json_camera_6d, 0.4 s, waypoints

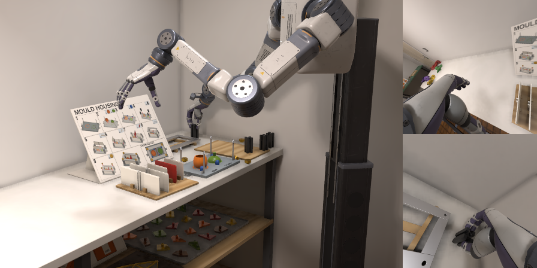R -33 -40 2594, -1 97 25, -66 -19 73, 28, tips 15 25 124, 24 68 125, 6 67 125, -10 40 66, -21 39 60. L -199 -96 1692, 0 97 25, 99 -3 14, 96, tips 15 12 123, 21 -106 124, 4 -106 125, -13 -107 122, -28 -104 102. Base. Camera 666, 0 -97 -25
{"right": {"position": [-0.033, -0.040, 2.594], "rotation": [-0.752, 0.159, -0.639, -0.659, -0.191, 0.728], "gripper": 0.028, "thumb": [0.015, 0.025, 0.124], "index": [0.024, 0.068, 0.125], "middle": [0.006, 0.067, 0.125], "ring": [-0.010, 0.040, 0.066], "little": [-0.021, 0.039, 0.060]}, "left": {"position": [-0.199, -0.096, 1.692], "rotation": [-0.142, -0.245, 0.959, 0.990, -0.035, 0.138], "gripper": 0.096, "thumb": [0.015, 0.012, 0.123], "index": [0.021, -0.106, 0.124], "middle": [0.004, -0.106, 0.125], "ring": [-0.013, -0.107, 0.122], "little": [-0.028, -0.104, 0.102]}, "base": [0.000, 0.000, 0.000]}

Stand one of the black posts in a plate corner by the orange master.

{"right": {"position": [-0.033, -0.040, 2.594], "rotation": [-0.752, 0.166, -0.638, -0.659, -0.186, 0.729], "gripper": 0.010, "thumb": [0.015, 0.032, 0.124], "index": [0.024, 0.064, 0.126], "middle": [0.006, 0.064, 0.125], "ring": [-0.010, 0.040, 0.066], "little": [-0.021, 0.039, 0.059]}, "left": {"position": [-0.199, -0.096, 1.692], "rotation": [-0.142, -0.245, 0.959, 0.990, -0.035, 0.137], "gripper": 0.096, "thumb": [0.015, 0.012, 0.123], "index": [0.021, -0.106, 0.124], "middle": [0.004, -0.106, 0.125], "ring": [-0.013, -0.107, 0.122], "little": [-0.028, -0.104, 0.102]}, "base": [0.000, 0.000, 0.000]}
